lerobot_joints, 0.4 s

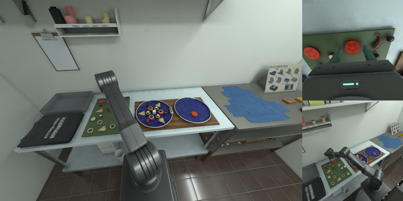R joints -26 72 36 0 71 26, 738 254 41, 0 0 -100, 0 -100 0, 65. Torso joints 520. Base. Head -7 42. Camera -84 -8 718, 74 -9 -67, -12 -99 0
{"j1.pos": -25.7, "j2.pos": 72.3, "j3.pos": 36.4, "j4.pos": -0.2, "j5.pos": 71.5, "j6.pos": 25.8, "grip.pos": 59, "t1.pos": 519.7, "forward.pos": 0.0, "left.pos": 0.0, "turn_left.pos": 0.0, "pan.pos": -6.9, "tilt.pos": 42.0}

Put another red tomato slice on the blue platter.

{"j1.pos": -25.7, "j2.pos": 72.5, "j3.pos": 36.3, "j4.pos": -0.1, "j5.pos": 71.3, "j6.pos": 25.7, "grip.pos": 59, "t1.pos": 519.7, "forward.pos": 0.0, "left.pos": 0.1, "turn_left.pos": 0.0, "pan.pos": -6.8, "tilt.pos": 42.0}
